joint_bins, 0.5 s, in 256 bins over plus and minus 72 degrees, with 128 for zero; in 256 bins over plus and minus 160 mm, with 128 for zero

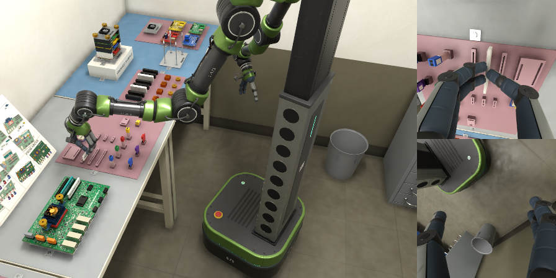R joints 35 19 32 -4 -109 -6, 293 -378 680, -26 18 -95, 83 -46 -31, 126, tips 0 -75 146, 12 74 147, -12 74 147. L joints 41 20 83 13 -72 157, 505 570 927, -10 -4 -99, 94 33 -11, 0, tips 0 8 143, 12 -7 146, -12 -7 146. Torso joints 715. Base. Camera -439 1191 2000, 38 -61 -70, -83 -55 2

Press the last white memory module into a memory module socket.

128 128 128 128 128 128 255 128 128 128 128 128 128 128 128 128 146 155 90 136 131 107 0 128 128 128 128 128 128 128 128 128 128 128 128 128
